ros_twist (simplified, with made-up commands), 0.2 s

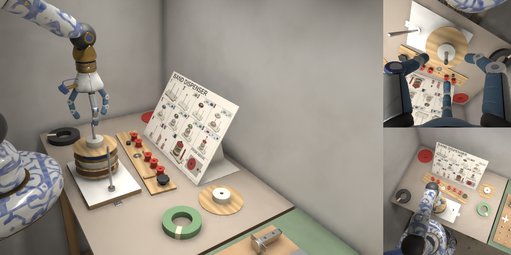R 354 71 223, 0 -1 -100, 9 100 -1, 79, tips 0 -48 146, 41 24 147, -41 23 147. Base. Camera 100 -883 676, 50 74 -46, 84 -54 4

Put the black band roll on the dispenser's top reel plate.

twist: {linear: {x: -0.041, y: 0.150, z: 0.050}, angular: {x: -0.02, y: -0.02, z: -0.11}}
gripper: {position: 0.110}
thumb: {thumb_x: 0.000, thumb_y: -0.056, thumb_z: 0.000}
index: {index_x: 0.047, index_y: 0.029, index_z: 0.001}
middle: {middle_x: -0.048, middle_y: 0.030, middle_z: 0.001}
cmd_vel: {linear: {x: 0.000, y: 0.000}, angular: {z: 0.00}}
